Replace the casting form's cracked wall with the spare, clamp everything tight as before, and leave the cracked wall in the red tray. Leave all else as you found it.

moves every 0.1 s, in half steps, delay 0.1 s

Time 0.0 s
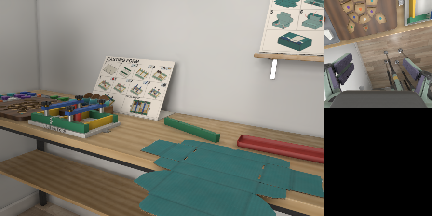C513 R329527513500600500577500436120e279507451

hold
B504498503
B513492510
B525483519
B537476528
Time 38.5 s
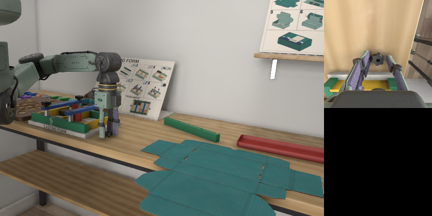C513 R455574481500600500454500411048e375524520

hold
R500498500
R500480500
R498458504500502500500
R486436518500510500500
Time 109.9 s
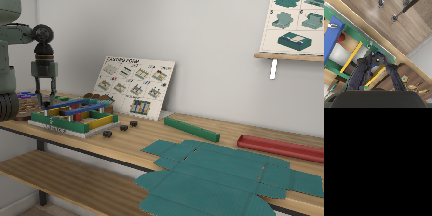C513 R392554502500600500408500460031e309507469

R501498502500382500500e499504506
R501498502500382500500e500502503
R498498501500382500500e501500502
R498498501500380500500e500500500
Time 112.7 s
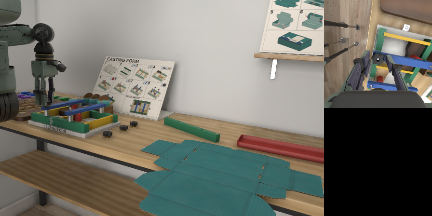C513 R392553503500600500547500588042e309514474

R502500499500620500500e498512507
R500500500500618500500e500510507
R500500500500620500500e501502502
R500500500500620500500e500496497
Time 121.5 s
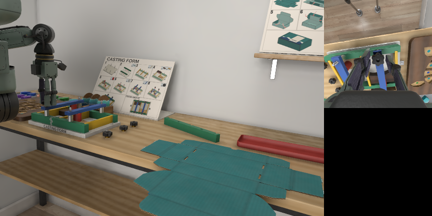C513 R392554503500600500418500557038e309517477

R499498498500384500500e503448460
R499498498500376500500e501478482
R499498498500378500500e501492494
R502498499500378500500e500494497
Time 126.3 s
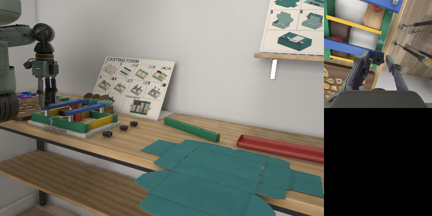C513 R392553503500600500468500405042e309514475

R500500500502614499500e498506501
R500500500500614500500e499494496
R500500500500612500500e499494496
R500500500500612500500e500504503
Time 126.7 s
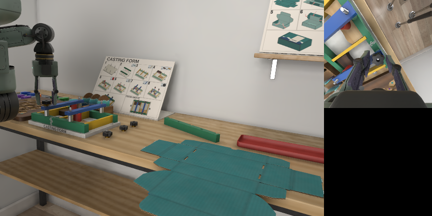C513 R392553503500600500408500460042e309515476

R500500500500612500500e500500500
R500500500500614500500e500500500
R500500500500604500500e499524516
R500500500500570500500
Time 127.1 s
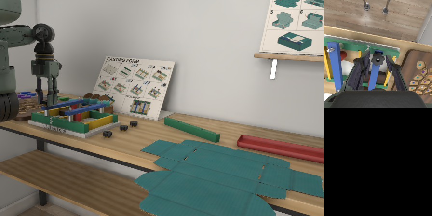C513 R392553503500600500408500540042e309515476

hold
R500500500
hold
R500500500500498500460
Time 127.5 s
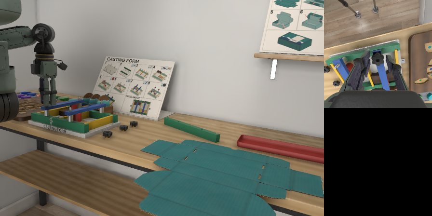C513 R392553503500600500425500566042e310519479

R500500500500494500460
R500500500500482500460e498484487
R500500500500446500500
R500500500500410500500e497442457
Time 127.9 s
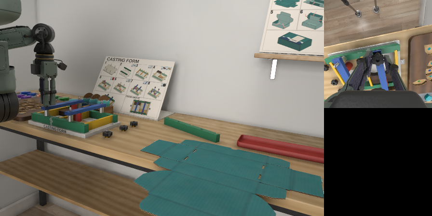C513 R392553503500600500418500557032e309516476

R500500500500392500500
R500500500500386500500e503456468
R500498500500386500500e502486489
R500498500500386500500e500504503
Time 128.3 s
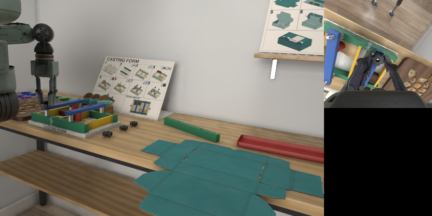C513 R392553503500600500400500494031e310507470

R500498500500386500500e501506504
R500498500500388500500e502494496
R500498500500386500500e502496499
R500498500500384500500e501500502
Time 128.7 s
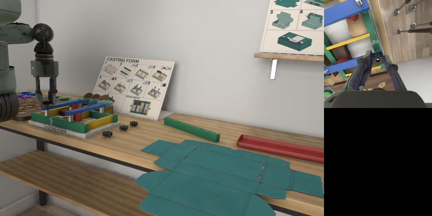C513 R392553502500600500446500416031e309507469

R501498502500388500500e501500502
R500498500500386500500e501504504
R500498500500384500500e500502503
R498498501498388501500e502492496
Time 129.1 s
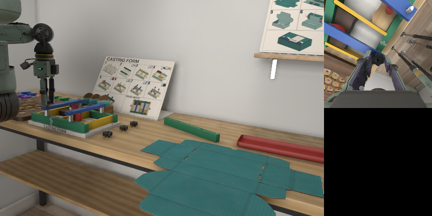C513 R392553502500600500516500401031e309508470

R498498501500388500500e500498497
R498496501500384500500e500500500
R498496501500388500500e501500502
R498496501500388500500e500504503
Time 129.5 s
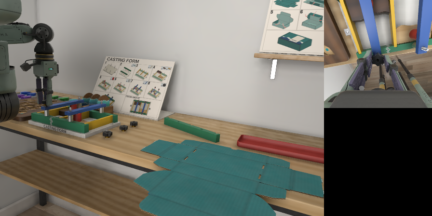C513 R392553503500600500588500453031e309507469

R498496501499386498500e500502500
R498496501500386500500e501492494
R498496501500386500500e500496497
R498496501499388498500e500502500
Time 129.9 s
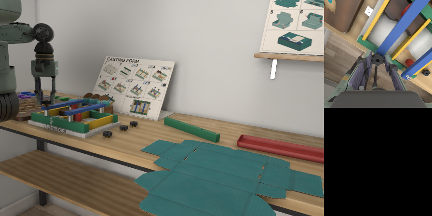C513 R392553503500600500594500534031e310507469

R498496501500386500500e498502501
R500496500500386500500e500502503
R500496500500386500500e500496497
R499494498500394500500e500500500
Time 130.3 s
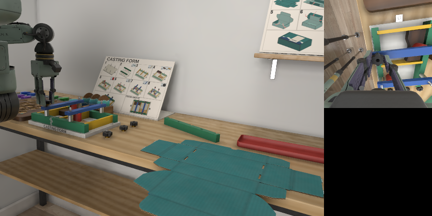C513 R392553503500600500548500588031e310507470

R499494498500434500500e498506504
R500496500500472500500
hold
hold
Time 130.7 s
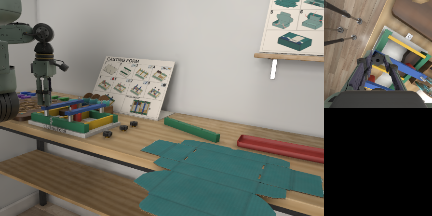C513 R392553503500600500499500600031e310507470

R500496500500506500511
R499496498500520500500
R499494498500556500500
R500498500500592500500e498532524
